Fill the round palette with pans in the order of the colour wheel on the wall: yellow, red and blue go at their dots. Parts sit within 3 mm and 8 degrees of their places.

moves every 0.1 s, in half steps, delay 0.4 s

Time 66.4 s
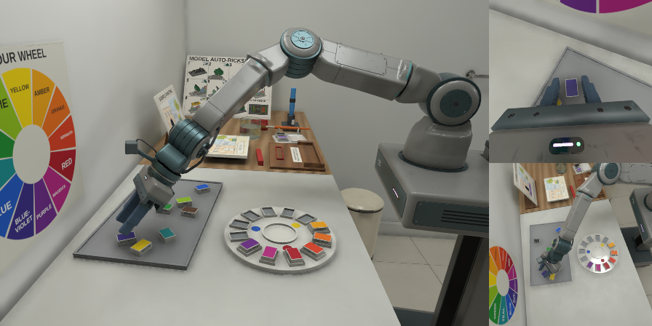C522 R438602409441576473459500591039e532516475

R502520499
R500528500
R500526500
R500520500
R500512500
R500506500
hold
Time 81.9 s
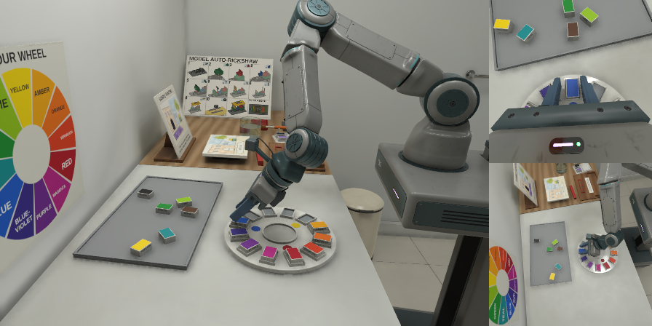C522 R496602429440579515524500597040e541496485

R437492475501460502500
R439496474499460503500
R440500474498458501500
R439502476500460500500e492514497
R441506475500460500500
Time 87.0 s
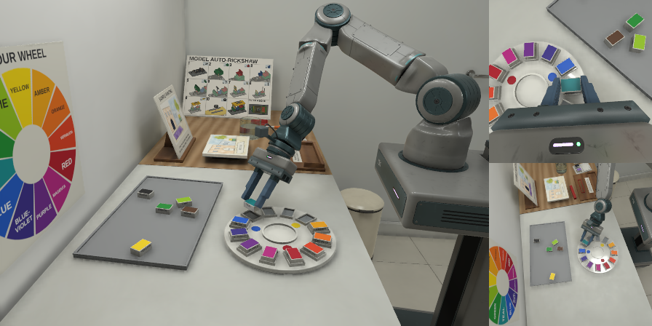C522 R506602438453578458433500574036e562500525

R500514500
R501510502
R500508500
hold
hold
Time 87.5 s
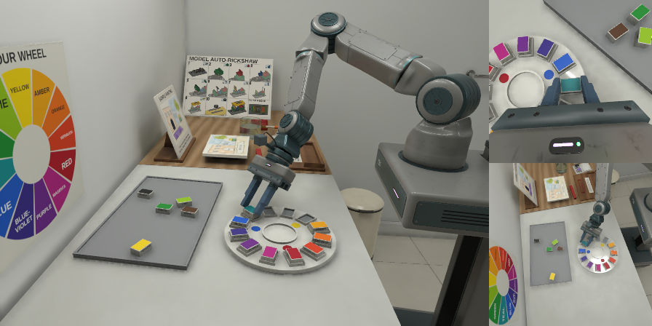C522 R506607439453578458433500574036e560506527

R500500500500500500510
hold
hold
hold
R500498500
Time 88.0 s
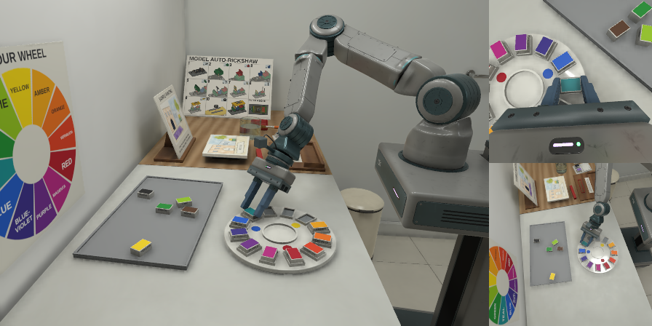C522 R506608439453578458433500574045e560507527

R500488500
R496476500
R481464503502494499500
R459458502504486498505
R431462505504476498500
R409468505504468498500
R394474505504466498500
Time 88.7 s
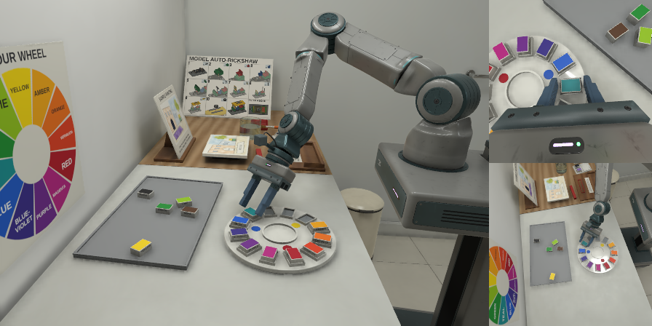C522 R506605439453578458433500574046e561501524

R390476503505464497500e451468350
R394488505507464496500e447514392
R396500511507464496500
R398508510505464497500
R403514507505466497500
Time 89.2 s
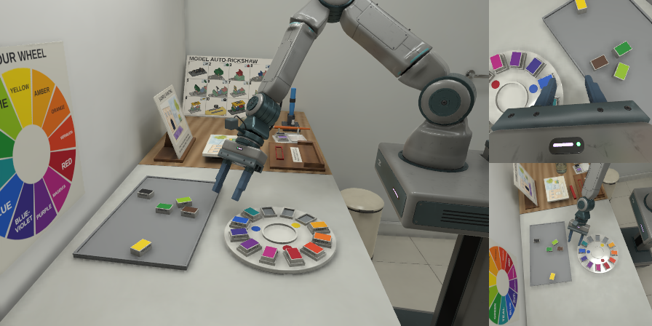C522 R485596440466580451417499556051e553481491

R419522506505472497500
R437526504504480498500
R462524503503488501500
R481520503501494502500
hold
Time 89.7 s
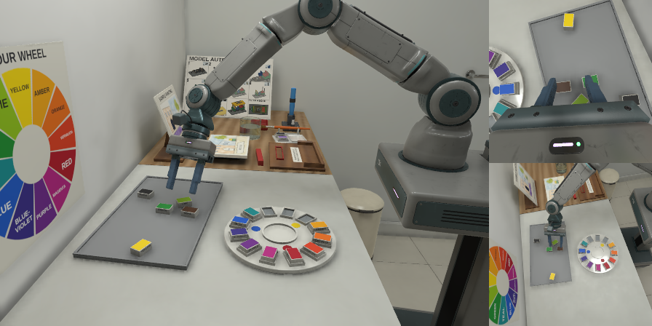C522 R459597441485584447404500527051e538499478

hold
hold
R500500500
R500502500
R499512503
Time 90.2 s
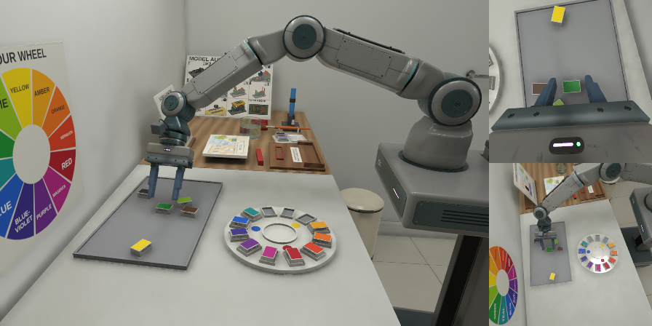C522 R452602442490584447402500519051e534508476

R500522504
R502530504
R502528499
R501520497
R499512498
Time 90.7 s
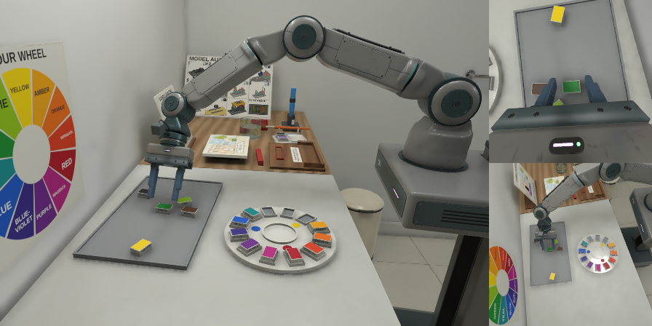C522 R452604442489584447402500519051e534510476

hold
hold
R499500503500500500482
hold
hold
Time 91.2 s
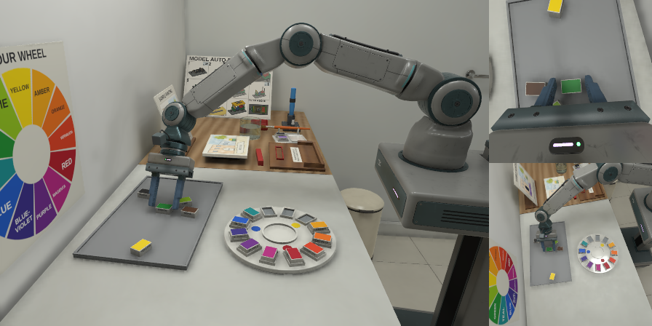C522 R452609442489584447402500520051e533513476

hold
R500498500
R500486500500500500495
R503474501500502500500
R516458501500508500500
R531452500500516500500
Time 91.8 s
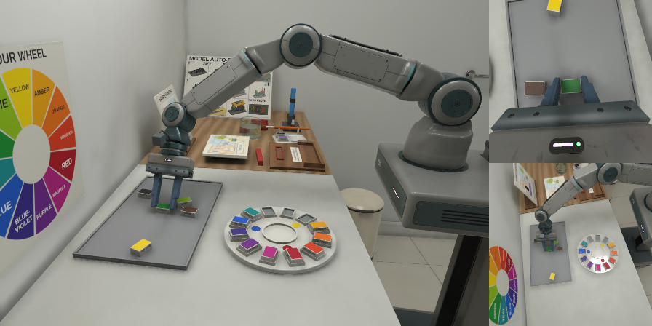C522 R452609443489584447402500520036e533513477

R552452501500528500500
R568462502500536500500
R577472502500540500500
R579480502499540498500
R577486502499540498500
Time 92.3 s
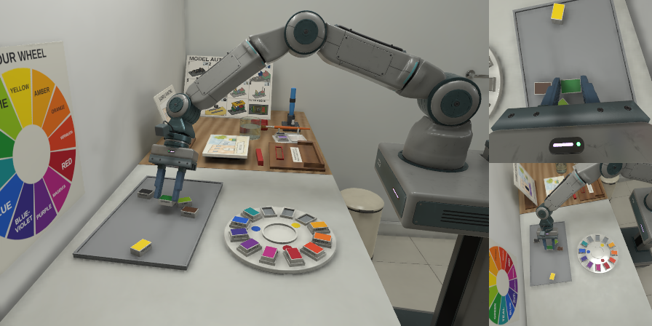C522 R456601442485584448404500527036e539498478

R577490502499540498500
R577494502500540500500
R580496503500538500500
R580500503501538497500
R578502504501540497500e535508590
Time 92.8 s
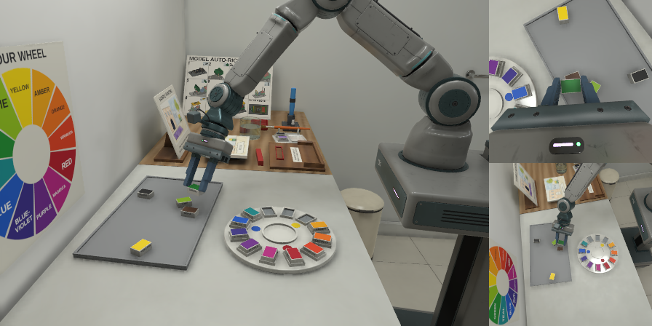C522 R474595443470584455417500556036e550481481

R577504502500540500500e526526594
R578506504500540500500e518532582
R574508502500538500500e506530557
R572514501500538500500e495532536
R561520501501532502500
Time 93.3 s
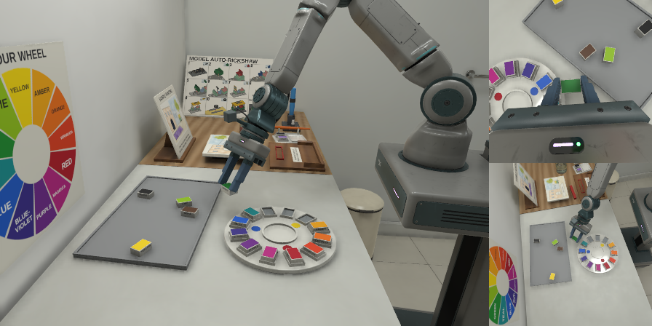C522 R496594444456585471445500583036e562477501

R550524502501526502500
R530524501500516500500
R516522501500508500500
R505514502
hold
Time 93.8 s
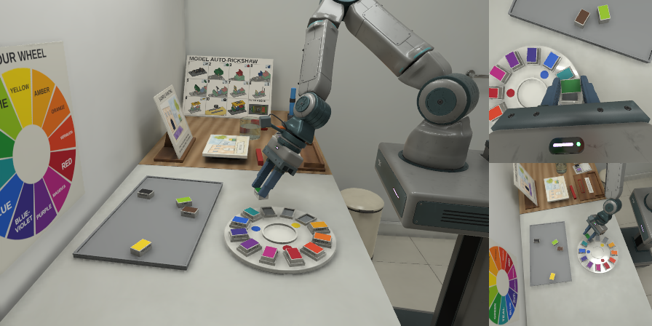C522 R513598445448584486474500596036e561485511

R500500500
hold
R500502500
R498512501500502500500
R497522499
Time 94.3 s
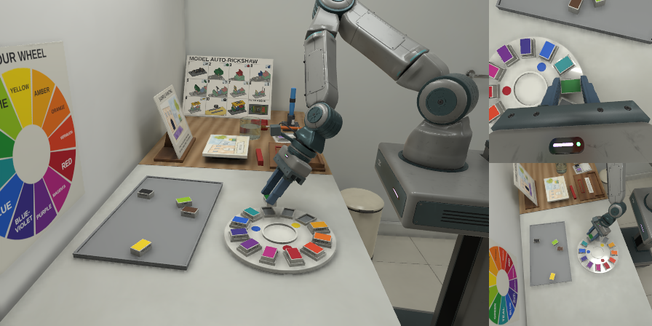C522 R517601445447584489479500598036e558488512

R497524499
R500520500
R501516502
R501514502
R500512500
hold
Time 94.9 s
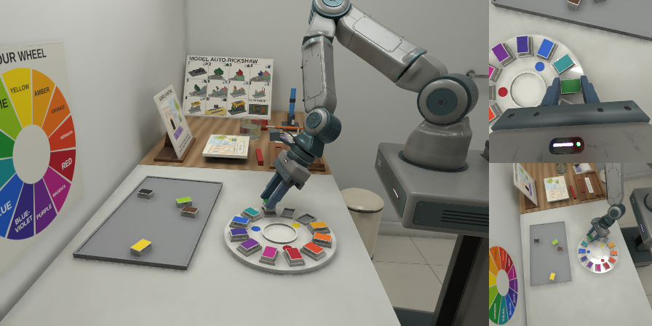C522 R516605445447584489480500598036e555493512

R500504500
hold
hold
R500502500500500500510
hold
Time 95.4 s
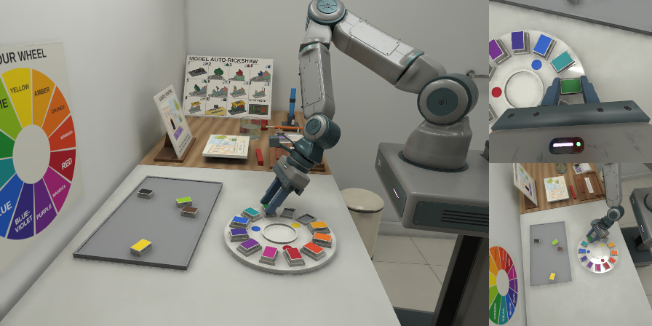C522 R516608445447584489480500598036e554496513

hold
hold
R500492500
R500482500
R489468501
R471458505500496500500
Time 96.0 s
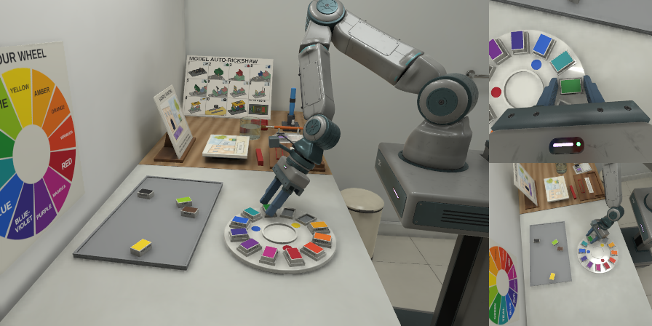C522 R516608445447584489480500598046e554496513

R444456509499494503493
R419462513499492503500
R401472515499490503500
R393480514498488505500
R393486517498488505500
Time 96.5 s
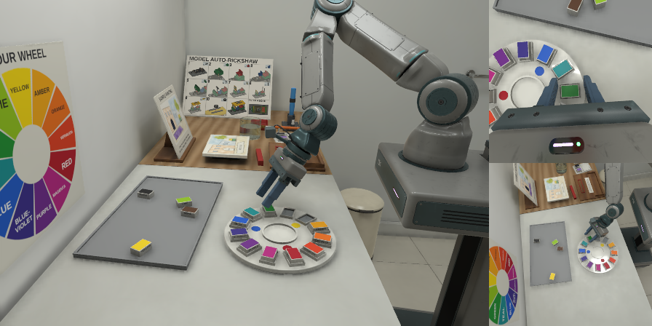C522 R511600446447584488478500597039e559487511

R393494517498488505500
R394500516498488505500
R399510516498488505500
R410516515500490504500
R426522512500492504500
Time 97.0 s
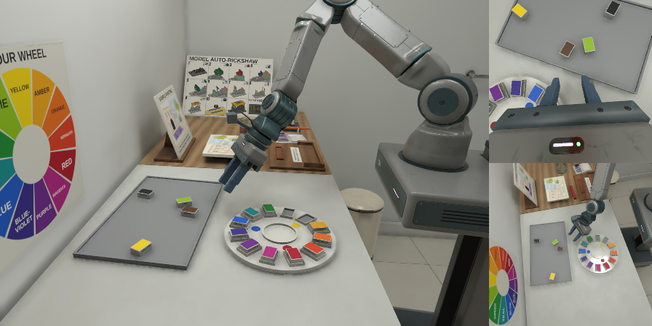C522 R484596450446582482468500595039e557484505

R450524507499494503500
R474524506
R490516503
hold
hold
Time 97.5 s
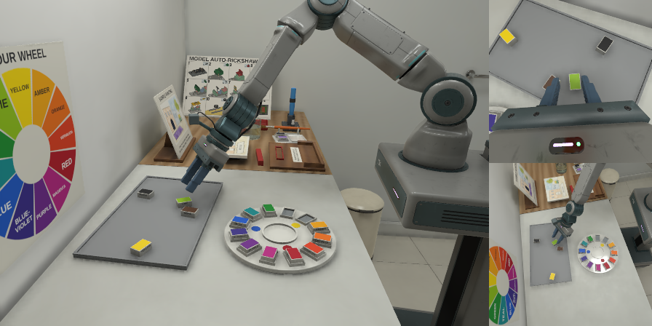C522 R463600453445580476460500592039e549489496

hold
hold
R499512498500500500496
R499522498
R499530498
R500526500
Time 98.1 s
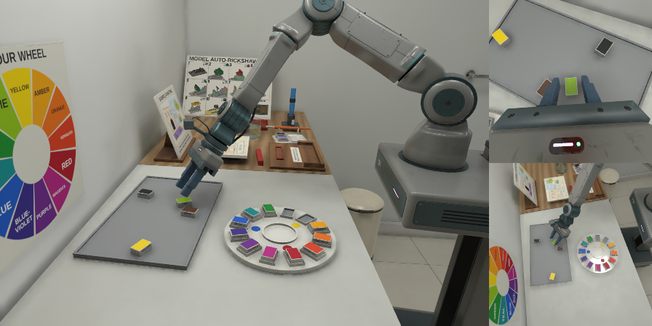C522 R462602453445580476460500592039e548492496

R500520500
R500512500
hold
hold
hold
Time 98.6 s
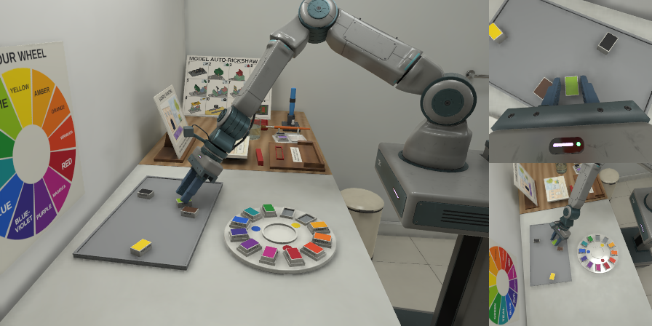C522 R462608453445580476460500592035e546498500

R500500500500500500486
hold
hold
hold
R500494500500500500495
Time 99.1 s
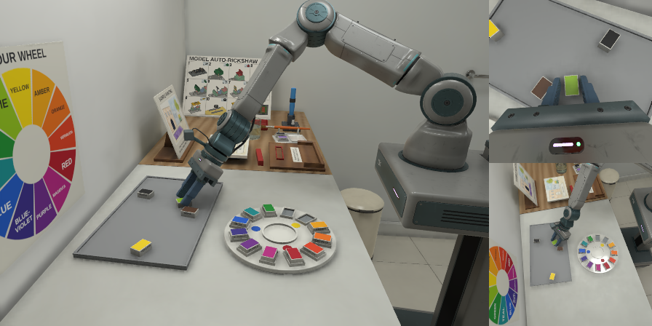C522 R462609453445580476460500592032e546499501

R500482500
R510466497500496500500
R527452496500490500500
R553448494500480500500
R583454488500470500500
R604466485500464500500
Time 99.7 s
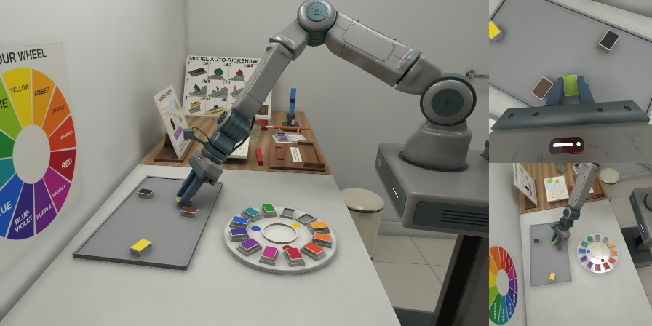C522 R462606453445580476460500592024e547495499

R612476483499460498500
R614484482499460498500
R616488481499460498500
R616494483499460498500
R615500484499458498500
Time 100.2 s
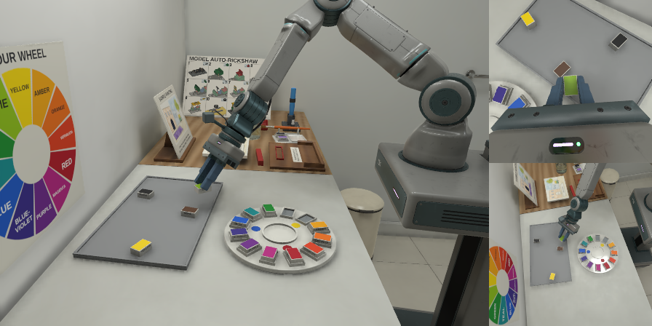C522 R480596450451579464441499580024e559483506

R613508480500458500500
R612512483500460500500
R599518485499464498500
R581526489499472498500
R554530492499480498500
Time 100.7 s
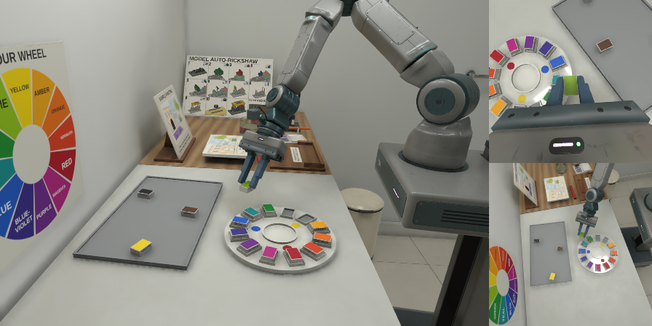C522 R509594446467580450416500555024e570478514

R530526497
R513518498500496500500
hold
hold
hold
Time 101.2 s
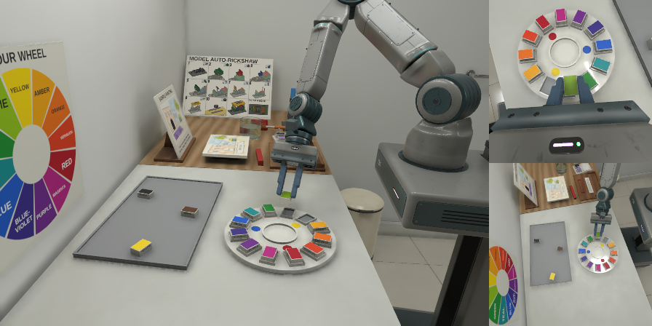C522 R530599443481580443405500532024e571482519

hold
R498512501
R498524501
R498526501
R498520501
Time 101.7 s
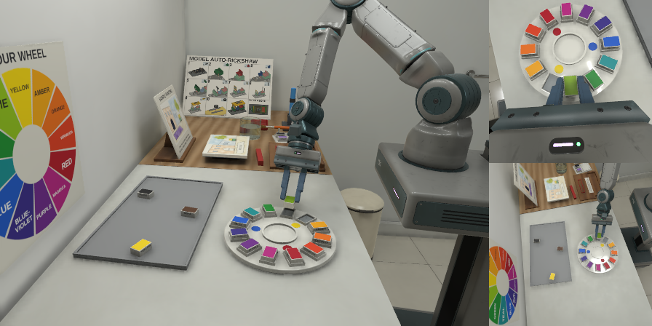C522 R531601443481580443405500531024e571484520

R500516500
R501514502
R501510502
R501512502
hold
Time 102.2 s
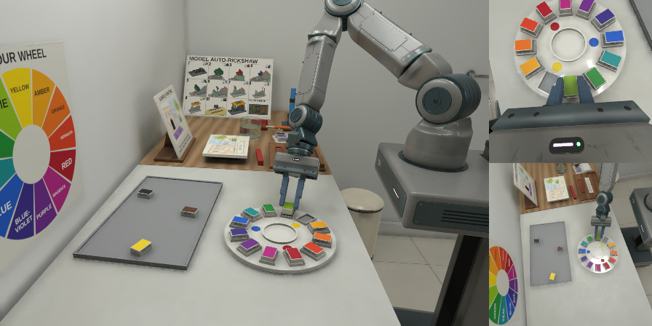C522 R530606443481580443405500531024e568490523

hold
R498502501
R499486498
R500488500
R500504500
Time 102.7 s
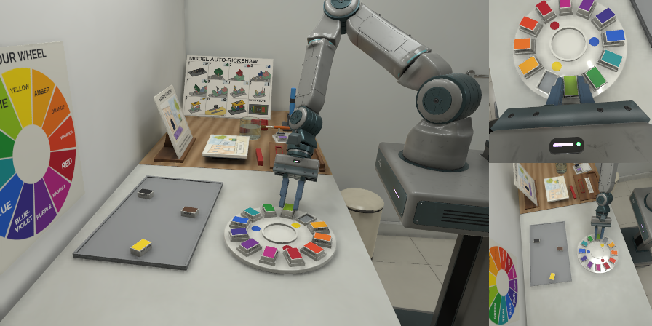C522 R530608443481579442405500532024e568491524

R498512501
R500512500
hold
hold
hold
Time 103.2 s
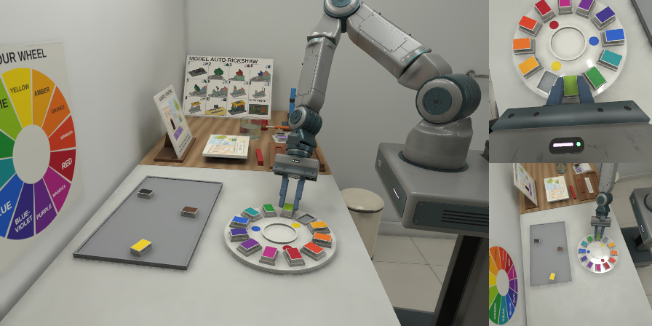C522 R530607443481580443405500532024e568490523

R500500500500500500510
hold
hold
hold
R499498498
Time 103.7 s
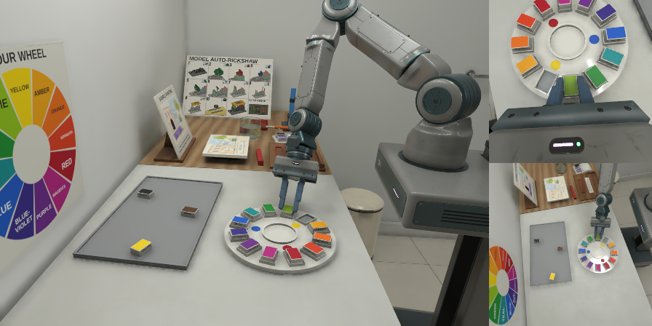C522 R530608443481580443405500532027e567492524

R499488498
R497476499500502500500
R483466493500510500500
R466462485500520500517
R447466474500530500500
R439472470500536500500
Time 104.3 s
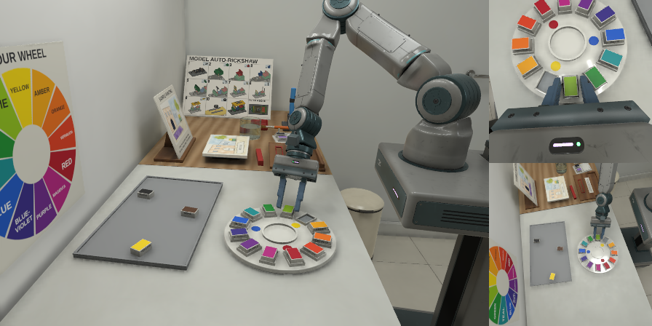C522 R530606443480580443405500532034e568489523

R433480468500538500500
R433484468500540500500
R433486468501540502500
R434488470499540503500
R432490471499540503500
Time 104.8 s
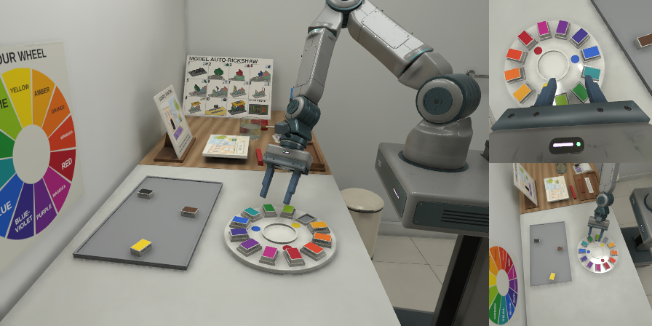C522 R517598437467580450416500555051e566487519

R434494470500540500500
R435494467501540502500
R435494467501540502500e452532457
R434496470501540502500
R434498470500540500500
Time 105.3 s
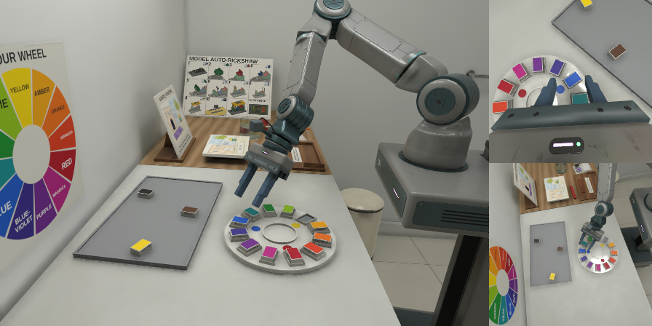C522 R500595429451580464441500581051e556495515

R434498470501538502500
R435498472501538502500
R435500472501540502500
R436502469499540503500
R436504469501540502500
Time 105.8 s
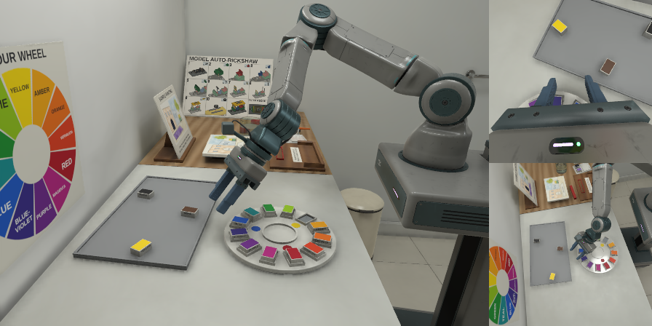C522 R483594421442579483472500596051e544502501

R437504471500540500500
R436506469500540500500e472540420
R436508469501538502500e474550419
R438510468501538502500
R441514471501538502500
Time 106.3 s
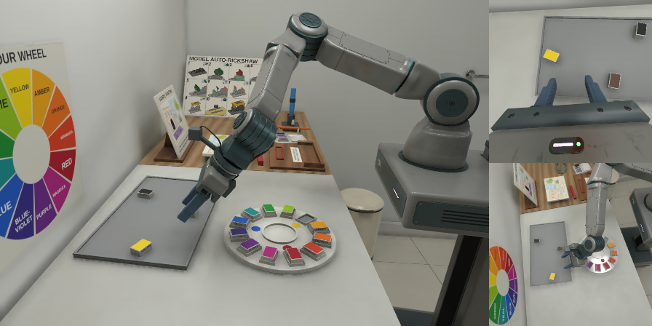C522 R466595413439579505508500600051e535509482

R450516475499532503500
R460520482499524503500
R474520488501516502500
R486518494501508502500
R494510496
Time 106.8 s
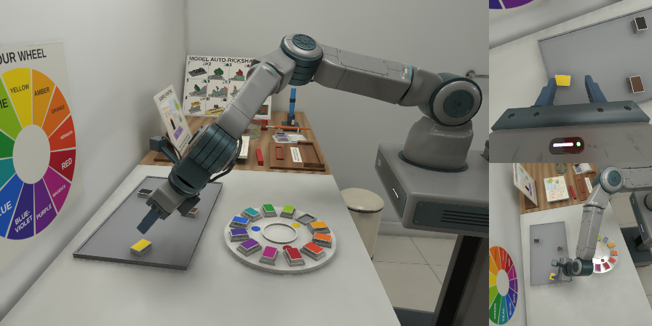C522 R451598405444579524540500592051e530522460

hold
R500500500500500500500
hold
R500502500
R500512500
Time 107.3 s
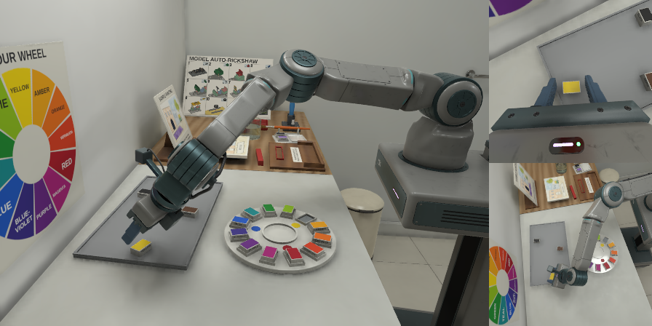C522 R447602404445579529547500588051e530527453

R502522499
R502528499
R500526500
R501520502
R502514499
hold
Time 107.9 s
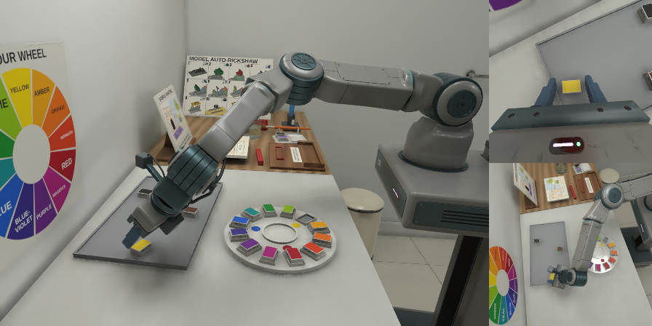C522 R448606404445579529547500588051e530529452

hold
hold
R499498503500500500482
hold
hold
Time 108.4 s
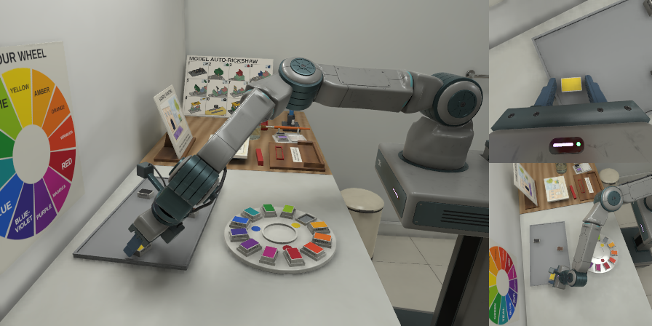C522 R448609403445579529547500588051e530531452

R500500500500500500495
R500492500
R500480500
R512466505500502500500
R531458514500504500500
R558454523500508500500
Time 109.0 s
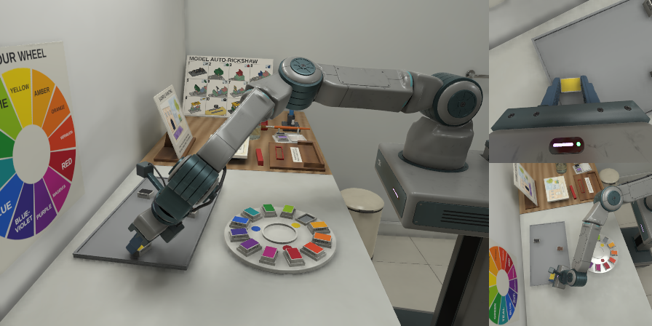C522 R448609404446579529547500588036e530531452

R586460534500510500500
R604468540500512500500e510442562
R612476543499512498500
R612482543501514497500
R615488544501514497500
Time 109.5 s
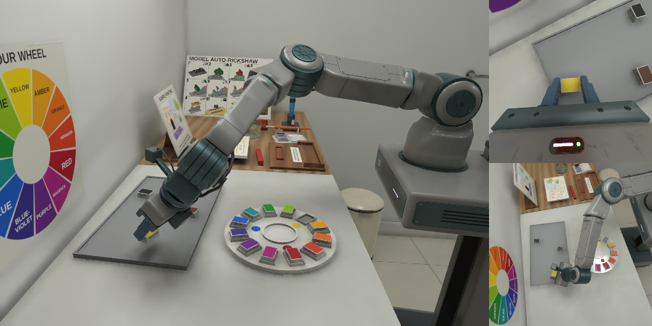C522 R456600407446578531550500587036e531519460

R615492544502514499500
R615494544500514500500e516468537
R614496542500514500500e514476533
R615500544499514498500e513478531
R615502544501512497500e511480523
